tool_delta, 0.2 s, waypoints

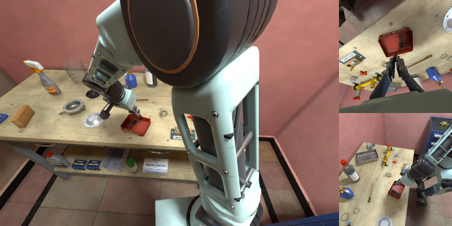R -160 469 444, 13 91 39, -95 0 32, 6. Camera 590, 0 73 68, 100 0 0

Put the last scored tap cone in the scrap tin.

R501500504500500500498
